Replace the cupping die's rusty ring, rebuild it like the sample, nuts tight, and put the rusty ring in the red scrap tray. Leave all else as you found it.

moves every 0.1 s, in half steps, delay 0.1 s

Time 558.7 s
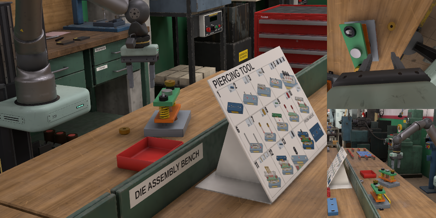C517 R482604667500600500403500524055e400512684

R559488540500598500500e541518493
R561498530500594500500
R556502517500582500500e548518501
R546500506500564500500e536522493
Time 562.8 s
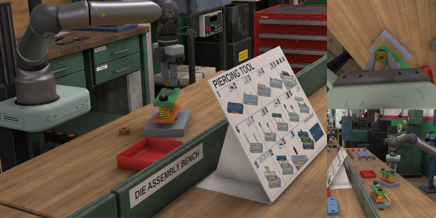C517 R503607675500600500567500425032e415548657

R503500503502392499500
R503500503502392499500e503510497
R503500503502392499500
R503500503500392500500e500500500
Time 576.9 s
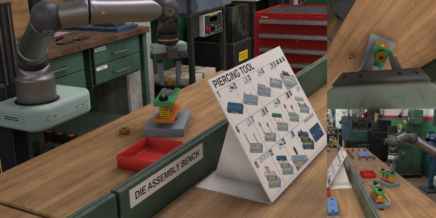C517 R503606675500600500598500520044e414546658

R500500500500610500500
R499500498500610500500
R498498501500608500500
R500500500500608500500
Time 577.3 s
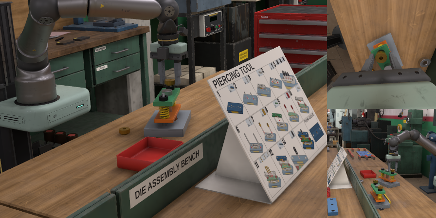C517 R503606675500600500580500440044e414538663

R500500500500610500500
R501500502500610500500
R500498500500608500500
R500500500500608500500
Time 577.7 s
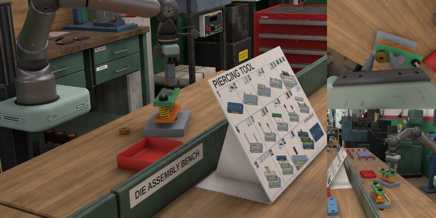C517 R503606675500600500509500400044e415531669

R500500500500608500500
R500500500500608500500
R500498500500608500500
R500500500502610499500e503490512
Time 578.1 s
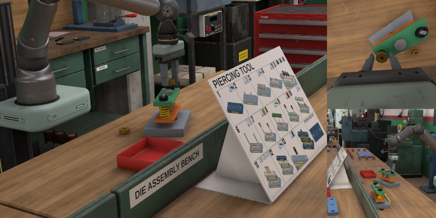C517 R503606675500600500433500426044e416525675

R500500500502610499500e498504495
R499500498500610500500e499506492
R500500500500608500500e501498502
R499500503500608500500e502498504
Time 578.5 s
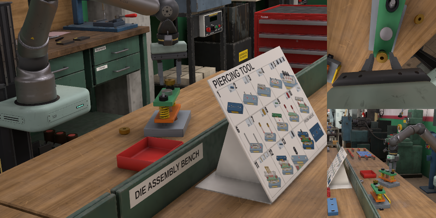C517 R503606675500600500400500501044e416524676

R500500500500608500500e500502500
R500500500500598500500e500500500
R500500500500580500476
R500500500500544500500
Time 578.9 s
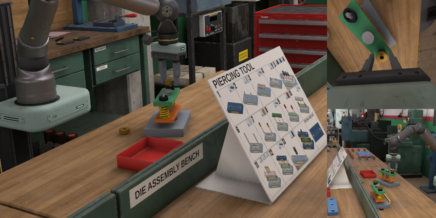C517 R503606675500600500431500573044e416524677

R500500500500506500500
R502500499500466500500
R502500499500432500500
R502500499500408500500
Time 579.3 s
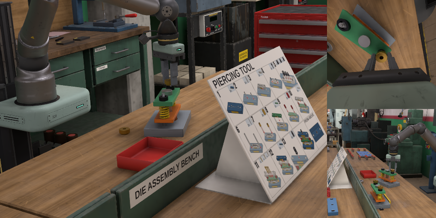C517 R503606675500600500437500578033e416523677

R502500499500394500500
R502500499500390500500
R502500499500390500500
R502500499500390500500
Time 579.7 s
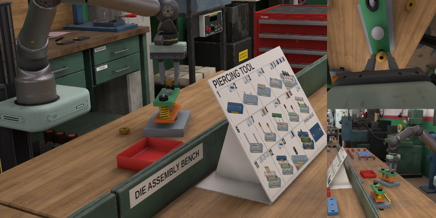C517 R503606675500600500401500514033e415529671

R502500499500388500500
R502500499502388499500
R504500498502390499500
R504500498500390500500
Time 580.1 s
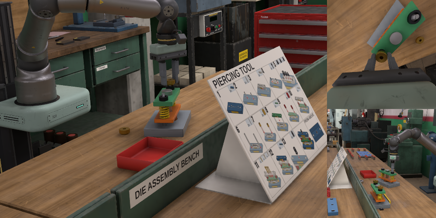C517 R503606675500600500424500436033e414536664

R504500498499388498500
R504500500501388497500
R504500500502388499500
R504500500502390499500e504540479
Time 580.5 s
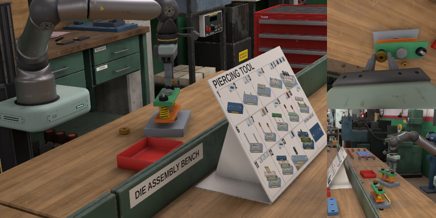C517 R503606675500600500497500400033e414543659

R504500500501390497500
R503500501501388497500
R503500501502388499500
R503500501502390499500
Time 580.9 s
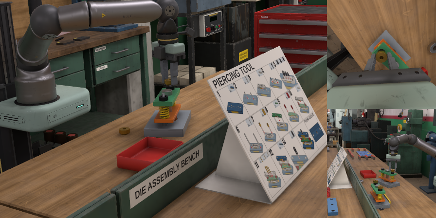C517 R503606675500600500572500431033e415550656

R503500501502390499500e503510497
R503500501500388500500
R503500501500388500500e501498502
R503500501500390500500
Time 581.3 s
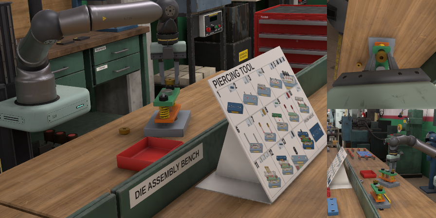C517 R503606675500600500600500507033e415553654

R501500502500392500500e500500500
R501500502500400500500e499494503
R501500502500418500500
R501500502502452499500
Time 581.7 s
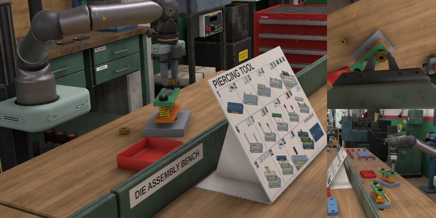C517 R503606675500600500564500577033e415553655

hold
R501500502500498500500
hold
R501500502502500499511
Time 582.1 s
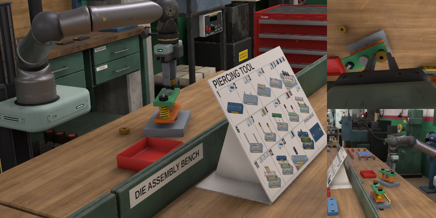C517 R503606675500600500546500589033e416554654

R501500502500502500500
R501500502500510500500
R500500500500538500500
R499500498500568500500
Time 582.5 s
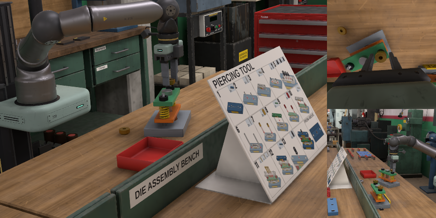C517 R503606676500600500552500585044e416553655

R499500498500590500500
R500500500500604500500
R500500500500608500500
R500500500500608500500
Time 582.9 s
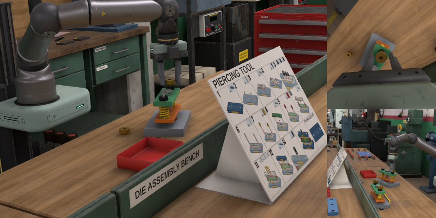C517 R503606675500600500595500530044e415548657

R500500500500610500500e497472514
R500498500500610500500
R500500500500608500500
R500500500500608500500
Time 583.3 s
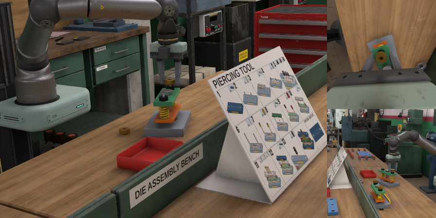C517 R503606675500600500586500449044e414541661

R500500500500610500500
R500500500500610500500
R500500500500608500500
R500498500500608500500
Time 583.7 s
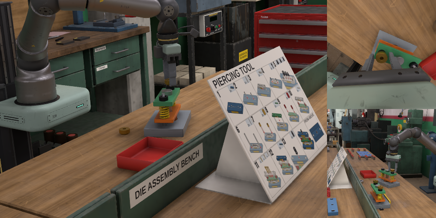C517 R503606675500600500520500402044e414533666

R500498500500610500500
R500500500500610500500
R500500500500608500500
R499500498500608500500
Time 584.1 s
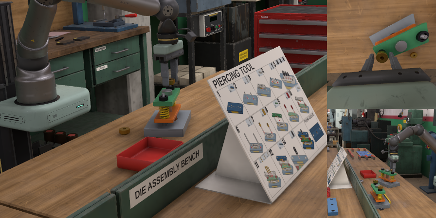C517 R503606675500600500440500420044e415527673

R500500500500608500500e503488516
R502500499500608500500e500498504
R500500500500610500500e501500502
R500500500500608500500e500498500
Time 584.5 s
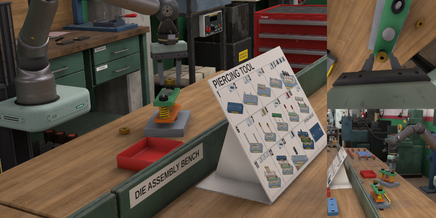C517 R503606675500600500400500490044e416524677

R500500500500608500500e498502496
R500500500500608500500e499498503
R500500500500598500500e499498503
R500500500500580500476
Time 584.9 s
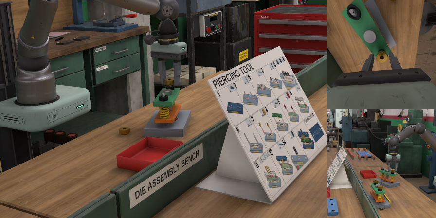C517 R503606675500600500425500566044e416523677

R499500498500546500500
R501498502500508500500
R502498499500466500500
R502498499499432498500
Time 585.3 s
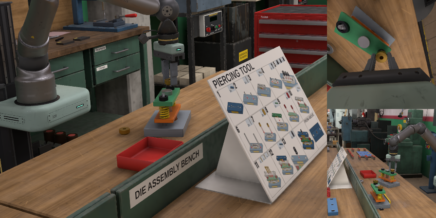C517 R503606675500600500443499582033e417523678

R502498499499408498500
R502498499500394500500
R502498499500392500500
R502498499502392499500
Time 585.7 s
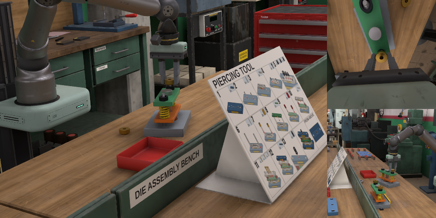C517 R503606675500600500403500525033e415527672

R502498499502390499500
R502498499500390500500
R502498499499390498500
R504498498502390499500
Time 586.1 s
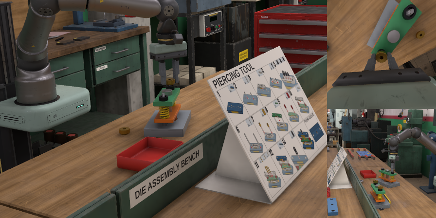C517 R503606675500600500416500446033e414534666

R504498498502390499500
R504498498501390497500e500538474
R504498500501392497500
R504498500501390497500
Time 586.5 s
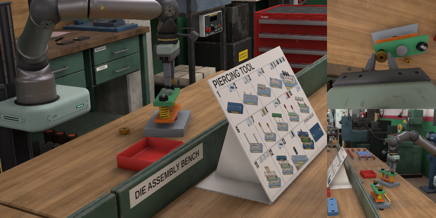C517 R503606675499600500483500401033e414541661

R504498500501390497500
R504498500501392497500e503536481
R504498500501390497500
R503498501502390499500
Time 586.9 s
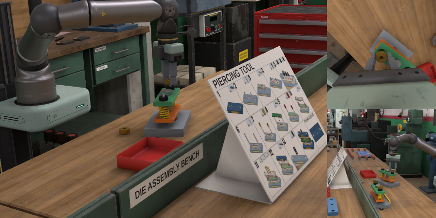C517 R503606675499600500561500421033e415548657

R503498501502390499500
R503498501502390499500e503510497
R503498501502392499500
R503498501500392500500e501496502
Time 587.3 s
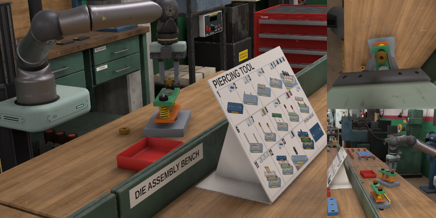C517 R503606675500600500600500491033e415553655

R501500502500390500500
R501498502500392500500e498498501
R503500501502392499500e499496503
R501498502502394499500
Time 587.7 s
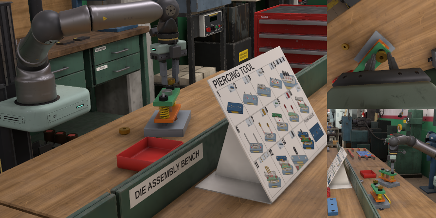C517 R503606675500600500574500568033e416553655

R500500500500402500500
R500500500500420500500e500508496
R501496502500454500500e497490503
R500494500500484500500e494480507
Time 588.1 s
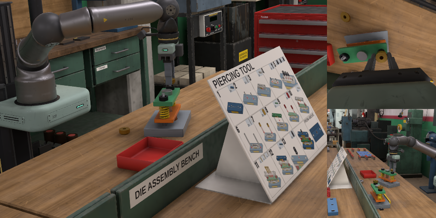C517 R503605675500600500516500599033e416555654

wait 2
R500500500
hold
R500498500
R500488500500504500500
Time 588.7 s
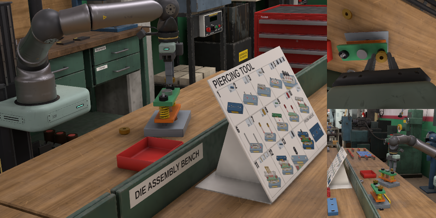C517 R503605675500600500513500599033e416552655

R501478502500510500500
R501474508500524500500
R501476517500540500500
R502488534500558500500
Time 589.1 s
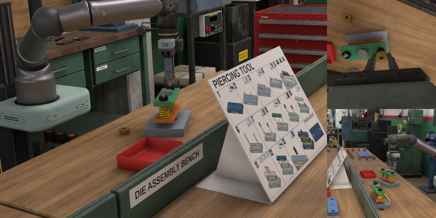C517 R503601676500600500522500597033e416550656

R504504549500572500500
R506530554500584500500
R505554552500594500500
R504570544500600500500
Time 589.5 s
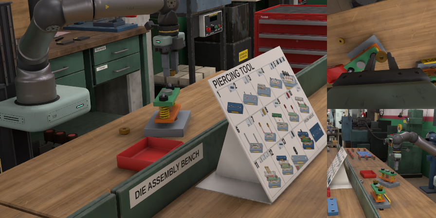C517 R504602686500600500569500573033e418544660

R502576540500602500500
R502578539500600500500
R502574534500594500500
R503562527500580500500
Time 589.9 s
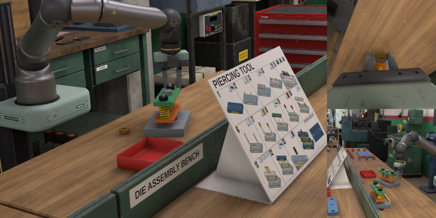C517 R505619695500600500600500505033e422542664

R503548523500562500500
R501534517500542500500
R500526509500526500500
R500522504500514500500
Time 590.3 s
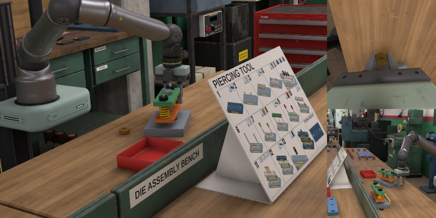C517 R506631700500600500590500457033e427541668

R499520503500508500500
R501518502
R501516502500502500500
R500510500
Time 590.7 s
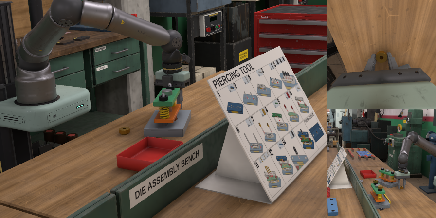C517 R505635701500600500587500450033e429543668

hold
hold
R500500500500500500519
hold
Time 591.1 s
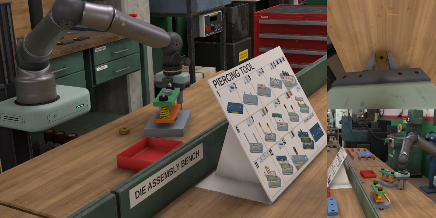C517 R505637701500600500586500450033e429543668

hold
hold
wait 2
R500488500
R501474497500500500503
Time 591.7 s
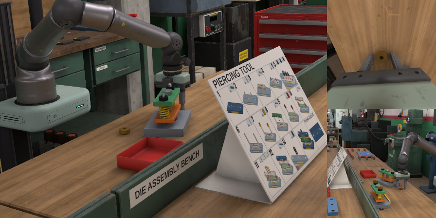C517 R505637701500600500586500450052e429543668

R500456489500496500500
R497438479500492500505
R494418467500486500500
R494408457500482500507
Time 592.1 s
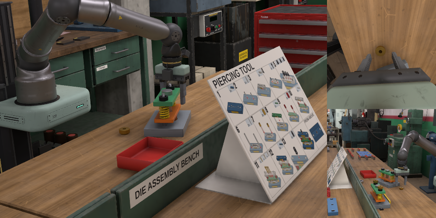C517 R505627699500600500588500452060e425540668

R494414437500480500500
R492426421500478500506
R489450404500478500500
R487472396500478500504
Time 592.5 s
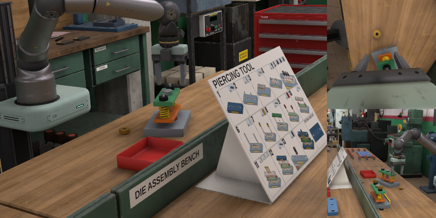C517 R504608685500600500594500467073e417535666

R489490404500482500500
R489498420500486500500
R493502444500490500500
R496502467498494501500
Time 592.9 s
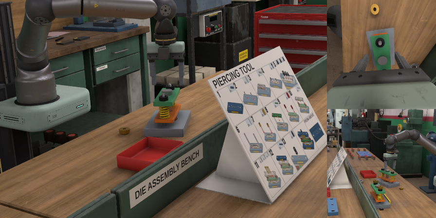C517 R501605665500600501598500480077e411539660

R498500486
R500500496500500500500
hold
hold
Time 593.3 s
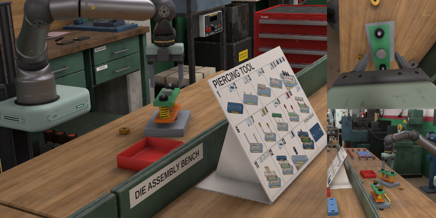C517 R501605660500600500599500483077e410540659

hold
R500512500
R500528500
R500548500
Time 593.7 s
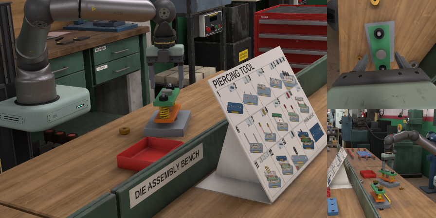C517 R501607660500600500599500483077e410541659

R498564501
R498570501
R499566498
R500550500
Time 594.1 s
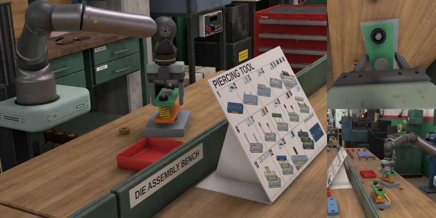C517 R500621660500600500599500483077e411546656

R500534500
R501516502
hold
hold
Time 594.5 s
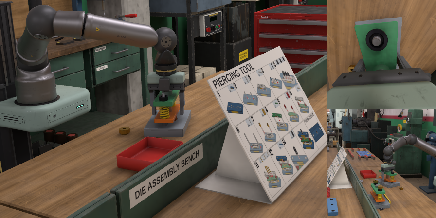C517 R501627660500600500599500483077e412549655

R500500500500500500460
R500500500500500500460
R500500500500500500473
hold
